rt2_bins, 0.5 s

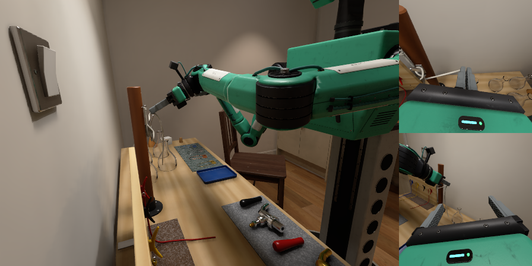R 474 -433 365, 89 45 -7, 44 -82 36, 110. L 669 -218 313, 86 -20 -48, -23 -97 0, 3. Camera 751 507 420, -31 -91 -27, -94 34 -4

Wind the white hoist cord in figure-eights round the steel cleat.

0 128 128 128 128 128 128 0 98 183 175 127 123 128 250
